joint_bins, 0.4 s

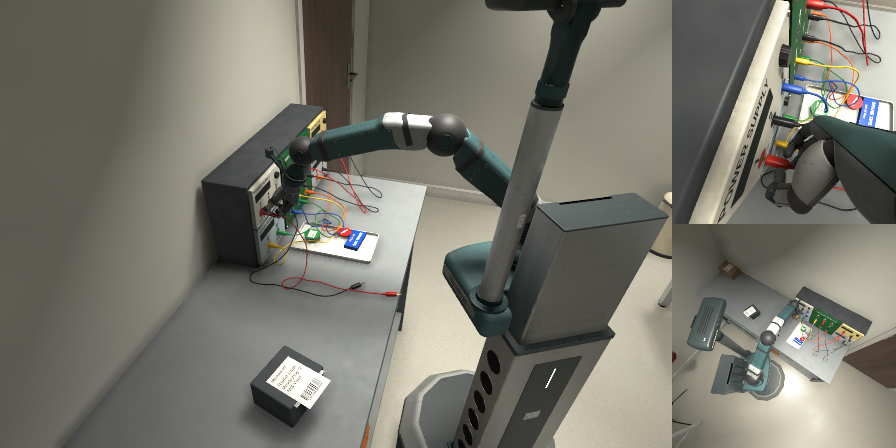R joints -66 43 65 52 120, 335 659 177, -25 72 -65, 55 -45 -70, 10, tips 18 30 107, 17 65 108, 6 43 74. Torso joints 620. Base. Camera -669 672 857, 80 -17 -58, -20 -98 0

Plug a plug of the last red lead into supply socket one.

127 120 143 122 129 28 128 128 128 128 128 129 128 128 128 128 128 128 128
